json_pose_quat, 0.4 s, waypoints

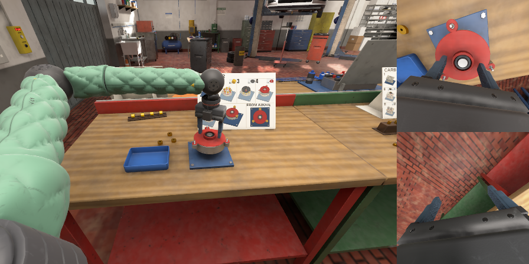R 660 -560 223, 0 0 -100, 0 100 0, 110. L 683 316 116, 0 0 -100, 13 -99 0, 72. Head 31 32. Camera 138 44 504, 72 43 -54, 51 -86 -1
{"right": {"position": [0.660, -0.560, 0.223], "rotation": [0.001, 0.000, -1.000, 0.000], "gripper": 0.110}, "left": {"position": [0.683, 0.316, 0.116], "rotation": [0.001, -0.998, -0.063, 0.000], "gripper": 0.072}, "head": [0.536, 0.560]}

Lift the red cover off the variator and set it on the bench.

{"left": {"position": [0.683, 0.316, 0.109], "rotation": [-0.001, -0.998, -0.063, -0.001], "gripper": 0.024}, "head": [0.535, 0.560]}
